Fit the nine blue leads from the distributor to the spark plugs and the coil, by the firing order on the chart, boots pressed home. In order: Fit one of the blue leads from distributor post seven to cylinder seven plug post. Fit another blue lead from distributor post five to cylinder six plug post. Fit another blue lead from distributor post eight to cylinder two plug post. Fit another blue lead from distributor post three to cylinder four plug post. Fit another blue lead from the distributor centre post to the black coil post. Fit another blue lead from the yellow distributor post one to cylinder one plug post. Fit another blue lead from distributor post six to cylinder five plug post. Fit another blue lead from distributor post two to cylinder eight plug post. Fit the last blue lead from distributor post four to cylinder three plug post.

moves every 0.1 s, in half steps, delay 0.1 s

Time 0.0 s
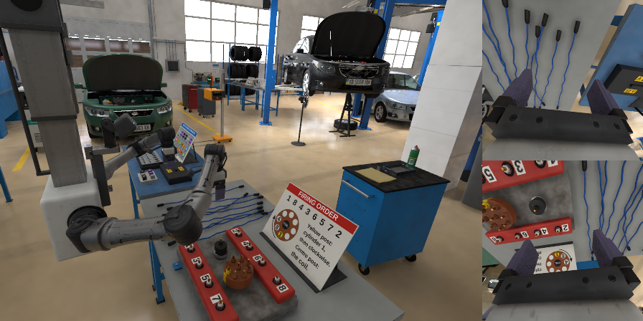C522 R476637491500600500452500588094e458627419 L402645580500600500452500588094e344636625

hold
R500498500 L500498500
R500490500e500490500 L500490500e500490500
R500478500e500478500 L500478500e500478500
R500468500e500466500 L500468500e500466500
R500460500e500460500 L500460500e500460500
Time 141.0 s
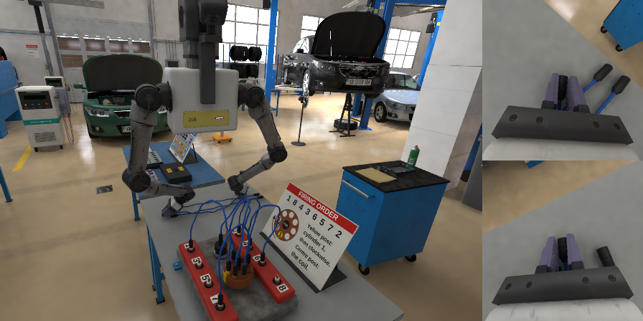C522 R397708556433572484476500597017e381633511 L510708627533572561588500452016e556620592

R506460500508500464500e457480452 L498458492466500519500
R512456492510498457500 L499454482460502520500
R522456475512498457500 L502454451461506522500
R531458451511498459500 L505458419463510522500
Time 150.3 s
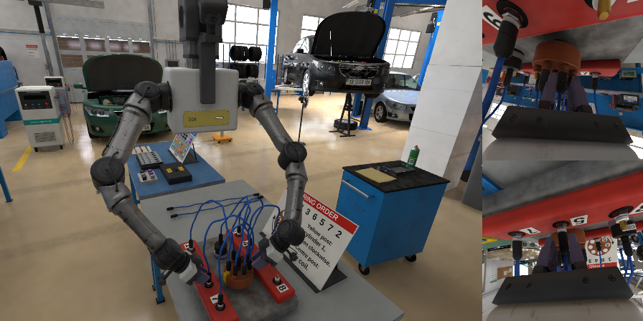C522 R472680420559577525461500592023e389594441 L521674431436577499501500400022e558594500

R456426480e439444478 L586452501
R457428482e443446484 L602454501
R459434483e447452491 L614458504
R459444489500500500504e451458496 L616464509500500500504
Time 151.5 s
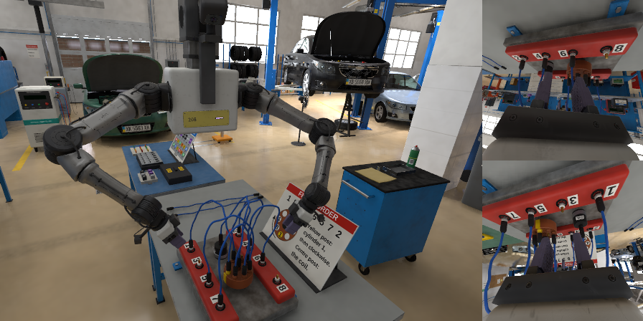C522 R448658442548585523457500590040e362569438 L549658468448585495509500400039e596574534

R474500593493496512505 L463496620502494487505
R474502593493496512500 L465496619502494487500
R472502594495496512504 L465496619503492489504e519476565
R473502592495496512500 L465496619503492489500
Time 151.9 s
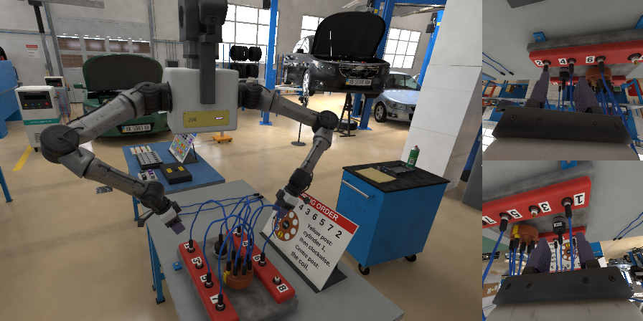C522 R443658460540589520454500589048e358570441 L543657490456590494513500401048e600570546

R473500592493496512505 L464496617502494487505
R474500593493496512500 L465496619502494487500
R474502593493496512504 L465496619502494487504
R473504592493494512500 L467498619502492487500
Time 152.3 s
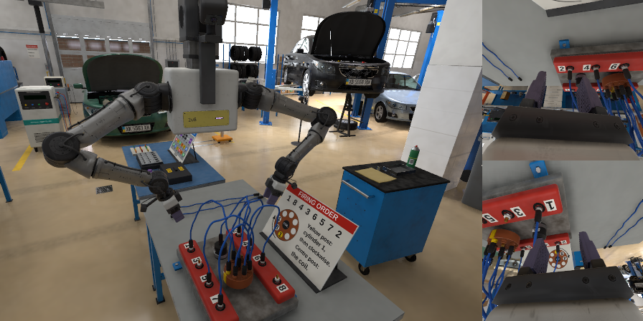C522 R437658482530594517452500588058e354579447 L534656518466594493519500402057e603568565

R471512592492496515500 L472504617504492484500
R467526593491498517500e522562525 L482514620506492479500
R467546591488500522500 L494526619507492475500
R466562588483502528500 L506538617507492469500
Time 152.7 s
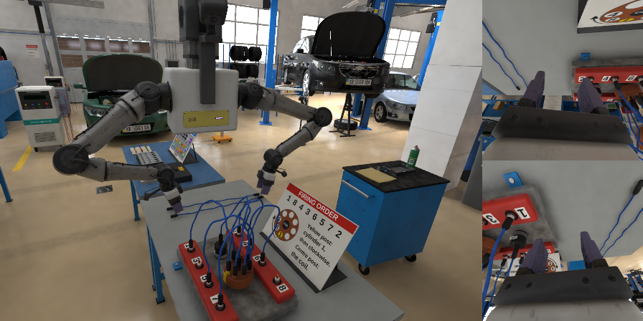C522 R431663501518598510450500587058e358592453 L530659543480598495525500403057e601570578

R462572589483502532503 L512544617511492466503
R462576589483502532500 L516548616512492465500e482536518
R463578586483504532500 L515548614511492466500e481542512
R463578586481504533500 L514548615510492464500
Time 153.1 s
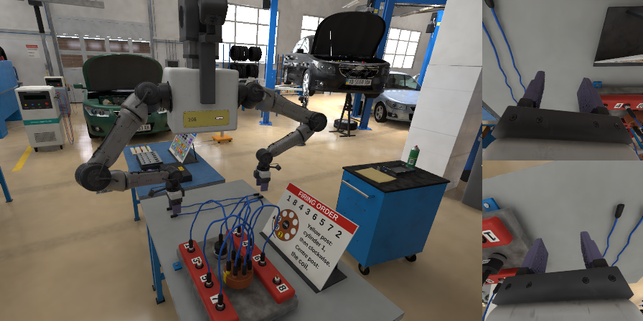C522 R424677517497600499452500587058e366607462 L533667565503600501531500405057e598575583

R463576586481502533500e554576584 L514548617512492465500
R462576589483502534500e554568590 L514548617514492464500
R465576586483504532500e550560596 L515546614514492464500
R465576586483504532500 L511548614515492466500
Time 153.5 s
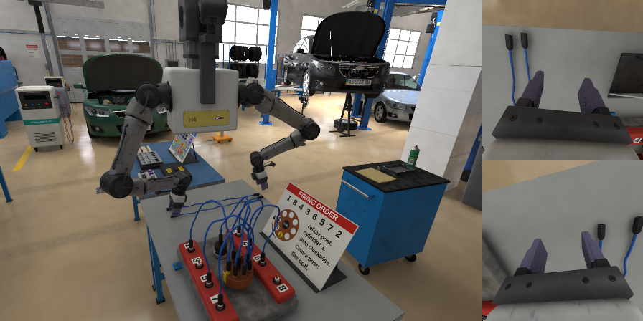C522 R415696538470594484454500589061e380627485 L537679593531594512537499407060e590589586

R465570586483504534500 L510548612517492466500
R470560580484504536500 L511550605516492464500
R479532563485502534500 L508548583516492464500
R490494536484502532500 L503544553517494466500
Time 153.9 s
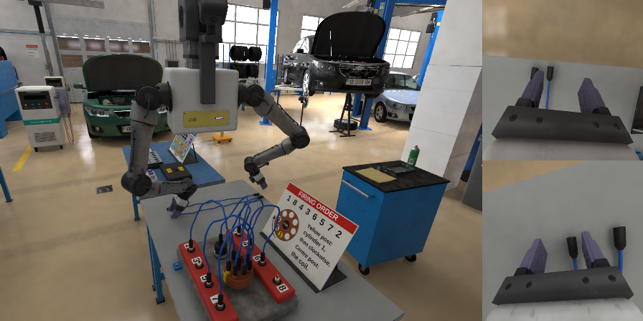C522 R409708555447581474456500590061e390635507 L539689615553581524542499409060e579603590

R499468511486502529500 L501538523514498471500
R504458499488500524500 L497530505512500478500
R506460500493500517500e533502492 L498524501511498482500
R508466498493500512500e562502465 L498518499508498485500
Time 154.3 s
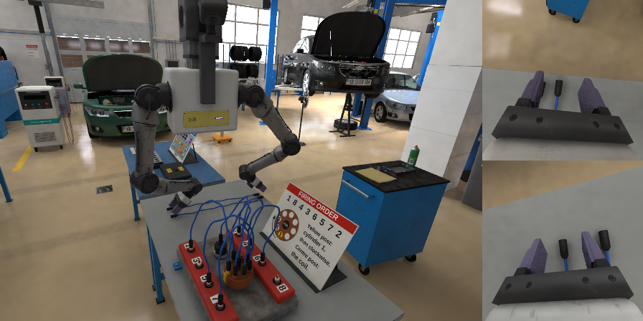C522 R409700557434568469457500590061e395636511 L539696618566568531543500410060e570612590

R505478490495500510500e563500460 L499512496505500490500
Re535498479
hold
hold
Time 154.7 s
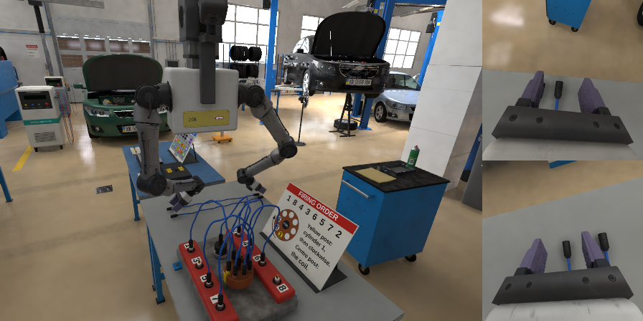C522 R410697555431564467457500590061e403635506 L539697618569564533543500410060e567614589

R500500500
hold
hold
R500512500500500500466 L502512499500500500467
R500526500500498500500 L502526499
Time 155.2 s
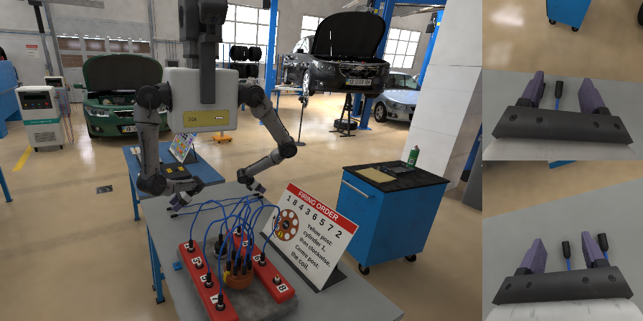C522 R410697555431564467457500590061e403635506 L539697618569564533543500410060e567614589

R500538500 L500538500500498500500e482518489
R500544500 L500544500
R499542498 L499542498
R500536500 L498536499
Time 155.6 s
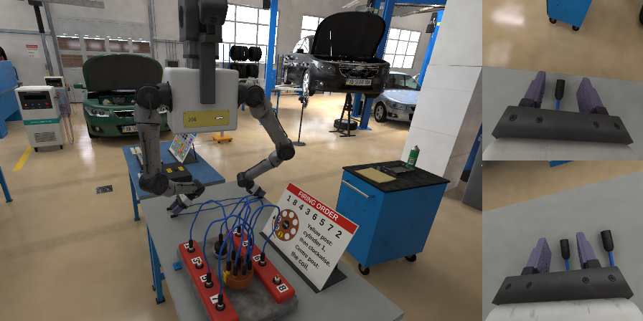C522 R409706555431564466456500590037e405636510 L539706618569564533544500410046e562618587

R500528500 L500528500
R500520500 L500520500
hold
hold
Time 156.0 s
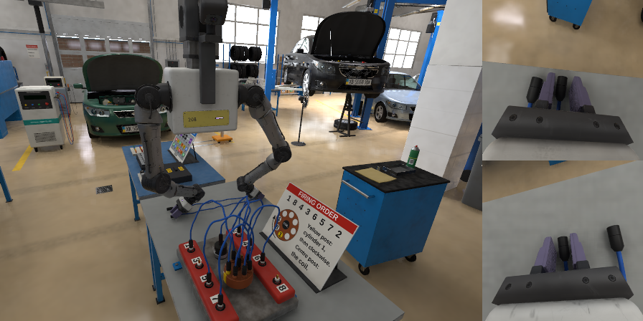C522 R409711555431564466456500590027e407636512 L539711618569564534544500410027e559620587

R500504500500500500473 L500504500498500501473
hold
hold
R500504500501500498500
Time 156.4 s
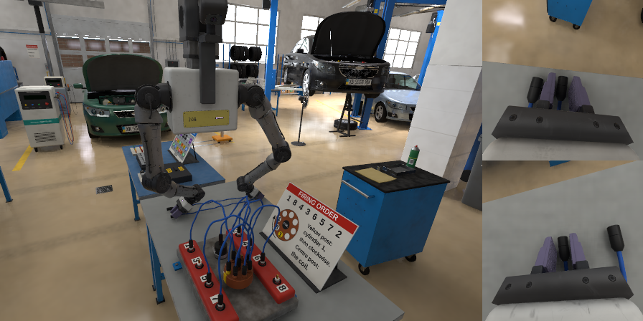C522 R409711555431564466456500590020e407636512 L539711618569564534544500410021e559620587

hold
hold
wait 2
R502496499504500493500 L501496496496500507500
R502488499508500485500 L500488494492500515500
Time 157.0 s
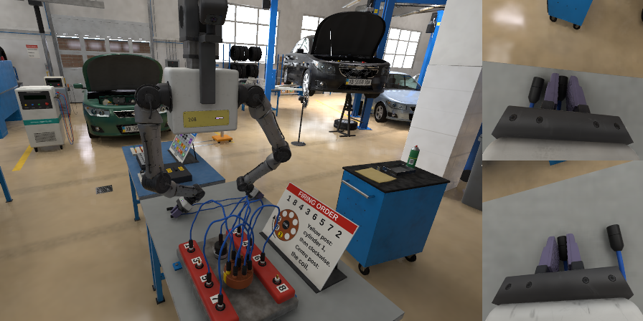C522 R409711555431565466456500590017e406636511 L539711618569564533544500410017e560620587

R504476499510500478500 L499474496488500522500
R505466503513500473500e476492449 L496466499485500527500
R507460502517500468500 L495460497485500534500
R509456495518500463500 L494456487482500539500
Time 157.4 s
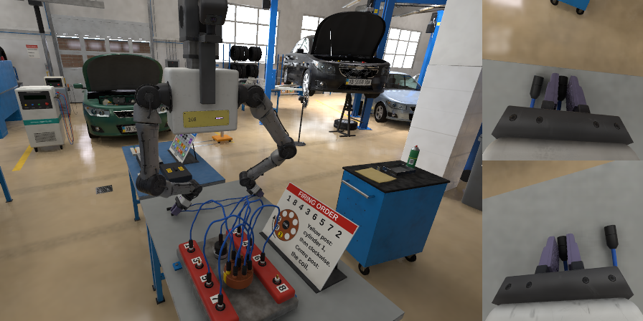C522 R410705556444578472456500590017e400635501 L538705617556578527544500410017e571611589

R512456476520504461500e440480432 L493456462480500539500e566436499
R515458454520506461500e414470430 L493458435480500539500e564436489
R519462425516508462500e408458423 L492462402480498537500e559436482
R524466407514510464500 L493466385481498535500e552440478
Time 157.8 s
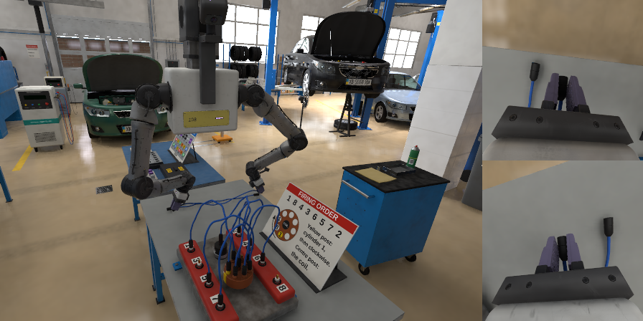C522 R413696549468594486459500591017e385629486 L537696607531594516544500410017e584597588

R527468400514512464500 L494468376483498534500
R527468400513512467500 L496470374483498532500
R526466405513510467500 L494466376483500532500
R526460407511510467500 L494460381484500532500
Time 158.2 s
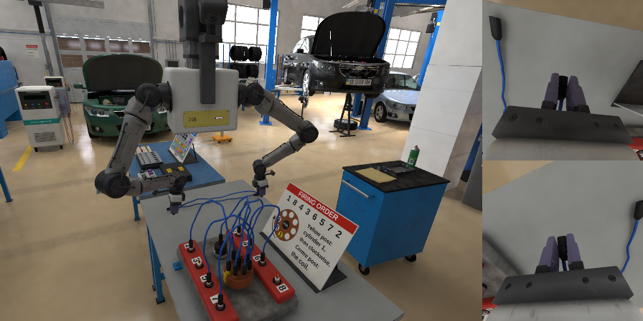C522 R419688529492600497466500594017e372615468 L535689581507600504545500411016e593586584

R524444413509510468500e440420441 L494442389486498529500
R521426423508510472500e443418448 L495426401487498525500
R518410434507508475500e444418458 L495410414488498522500
R518402440506506477500 L495402422489498520500
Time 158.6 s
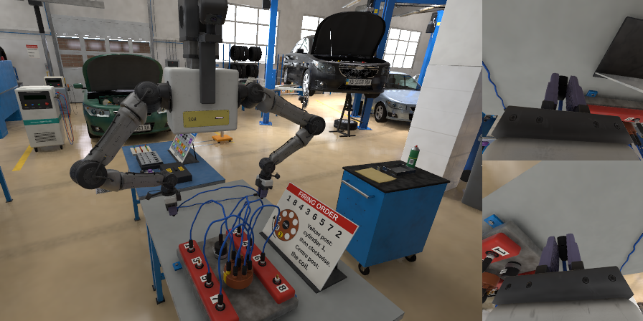C522 R423677513512599503472500596017e362602459 L534677561489599495546500411016e597577582

R516402443504506480500 L498400423489500518500
R518410442505508482500 L501408418489500518500
R524436434505510482500 L506434402491498517500
R527464429505512482500 L512462386493498517500e512488457
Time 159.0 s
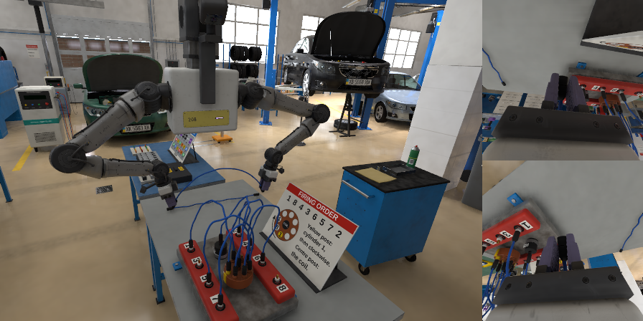C522 R427655499529596507478500598017e349582453 L533655542474595486547500412016e602563583

R530490426504512484500 L519488375492498515500e512502434
R531502428502512485500 L523500376493498512500
R531508430502512485500e502480487 L526504377493498512500
R529508429500514485500 L523504376493498512500
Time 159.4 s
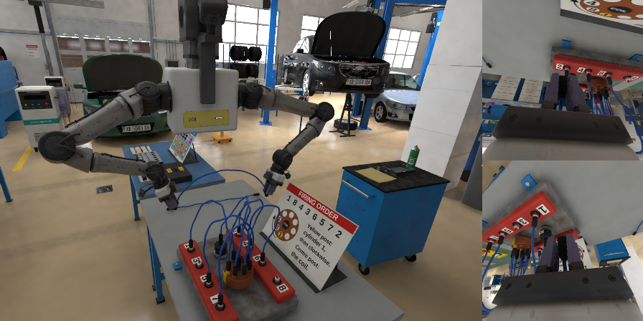C522 R433653485539592506485500599017e347576452 L537652519465592481548500412016e603564572

R531508428500514487500 L523506376493498512500
R529508431500512487500 L522506377493498511500
R531508430500512485500 L523504374491498511500
R529508431500512485500 L523504376493498512500
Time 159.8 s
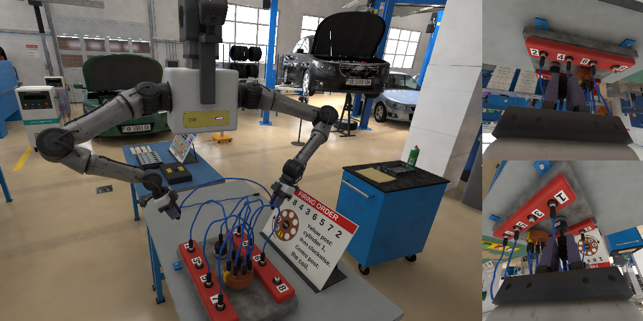C522 R440655468549587502496500600017e349574449 L542653489457587476549500413016e602567552

R531508428500512485500 L524506378493498512500e481516424
R531508428500514485500 L523504376493498512500
R533508430500514485500 L523504376493498511500
R539512434500512487500 L520510379493498511500
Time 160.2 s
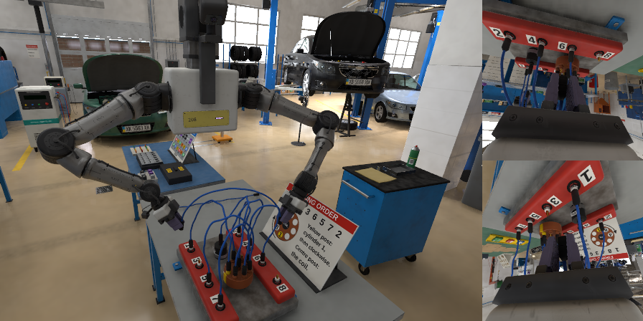C522 R446656455557582497504500600017e351574448 L546654466450582472550500413016e599570540

R563516439499510490500e552526478 L512522392493498511500
R590522450498508492500e575536471 L500534408496498507500
R609528467 L493546433
R613530481 L486552452
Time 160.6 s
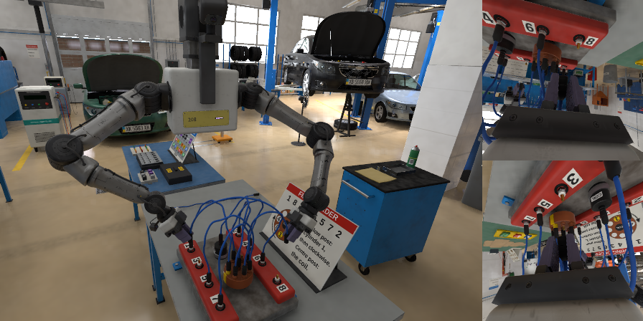C522 R459660442563577493512500599017e361579443 L548658443444577468550501414016e589581526

R605530489499500498500 L481554464
R591528491 L478554469
R575528492 L477552473e452534464
R560526492 L479552477e451530469
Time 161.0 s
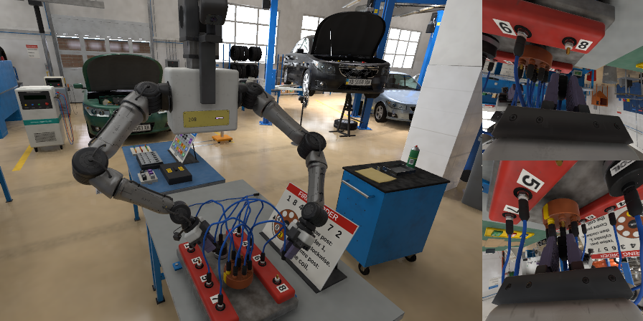C522 R483667438564576492512500599017e386589439 L544671433444576468550501414016e576592515

R543524496 L482544482e455528476
R529518498 L484534488e464522484
R515510500 L494518493e481510491
L499506498
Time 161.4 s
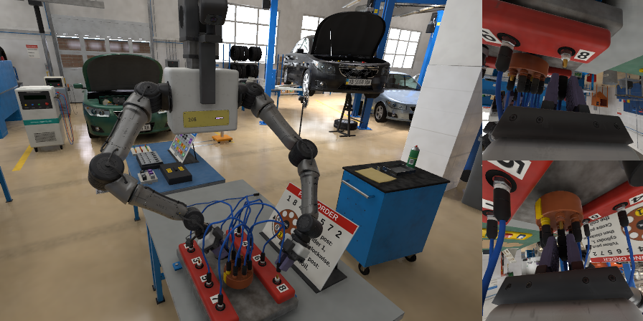C522 R491671437564576492512500599017e393592439 L541678429444577468551501414016e569596511

hold
hold
hold
hold
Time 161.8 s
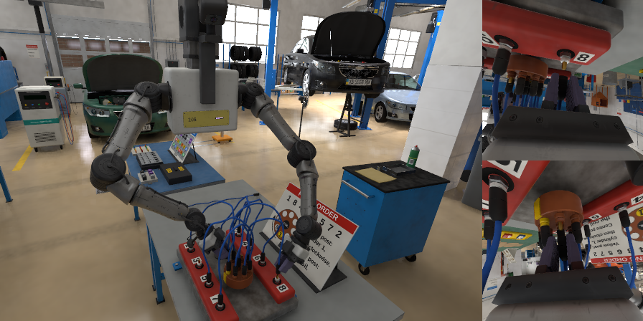C522 R492672437564576492512500599017e393592439 L541679429445577468551500414016e568596511

R500502500 L500502500
R499506498 L501506502
R500508500 L501510502
R498510501 L500512500
R498510501 L500510500
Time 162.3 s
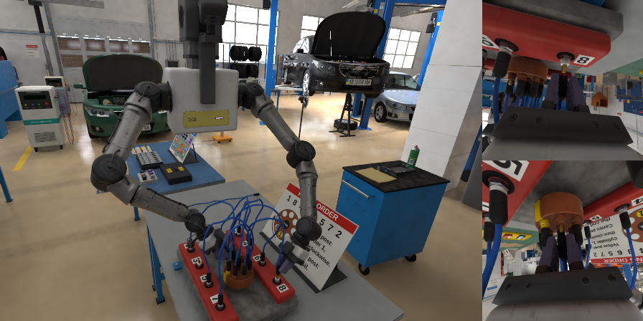C522 R492673437564576492512500599017e394593440 L541681429444577468551501414016e567598511

R500510500 L500510500
R500510500 L502510499
R500510500 L500510500
R500510500 L498512501
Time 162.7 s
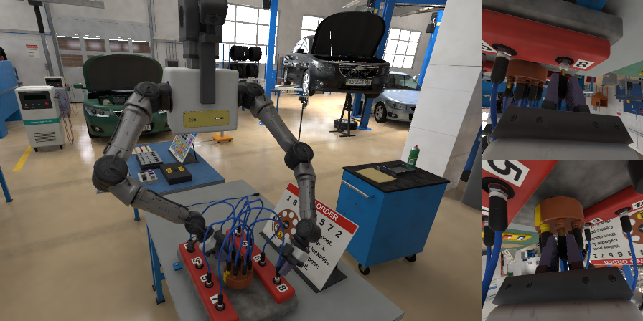C522 R492675437564576492512500599017e394594440 L541683429444577468551500414016e565599510

R500510500501500502500 L501512502
R498512501 L502512501
R498514501 L502514501
R498516501 L502514501
